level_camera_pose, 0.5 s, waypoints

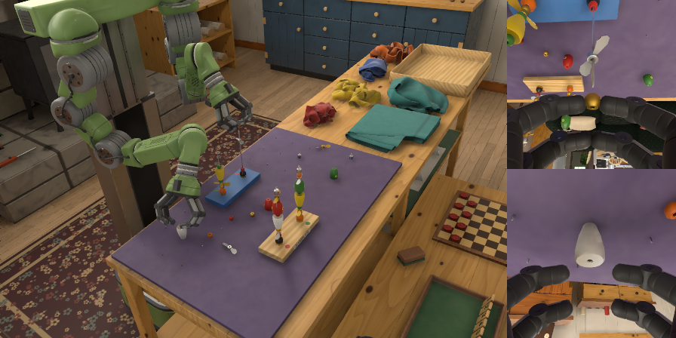R -274 809 909, -23 78 -59, 93 0 -36, 36, tips 19 -26 131, 18 26 131, -18 26 131, -18 -26 131. L -78 647 1179, 48 78 -40, 64 0 77, 10, tips 18 13 131, 18 -13 131, -18 -7 130, -18 7 130. Base. Camera 1679, -4 57 82, 100 7 0
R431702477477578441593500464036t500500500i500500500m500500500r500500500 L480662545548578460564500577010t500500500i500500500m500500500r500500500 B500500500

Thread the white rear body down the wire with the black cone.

R431708478477578441593500464023t500507500i500492500m500492500r500508500 L480667545548578460564500577000t500498499i500503499m500500499r500500499
